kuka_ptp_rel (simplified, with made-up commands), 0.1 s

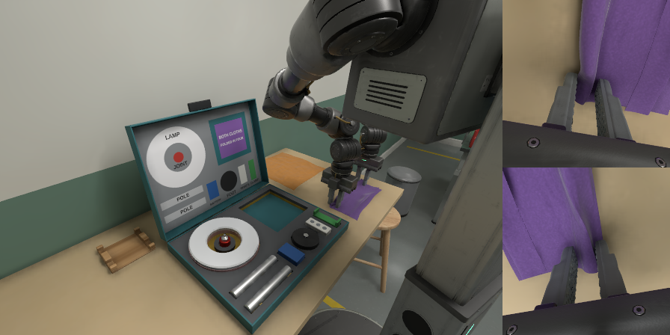R joints 63 37 -117 107 -52 -33 49, 344 -262 14, 0 -1 -100, 96 27 0, 20. L joints 59 -13 -119 86 -67 -28 116, 283 -49 14, 0 0 -100, -96 -26 0, 20. Torso joints 898. Base. Camera -225 582 546, 77 -43 -47, -48 -88 2

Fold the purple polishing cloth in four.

R: PTP_REL {A1 -0.04, A2 0.10, A3 -0.07, A4 0.15, A5 -0.04, A6 -0.20, A7 0.05}
R: GRIP(16.0)
L: PTP_REL {A1 -0.05, A2 0.11, A3 0.02, A4 0.19, A5 0.00, A6 0.00, A7 0.04}
L: GRIP(16.1)
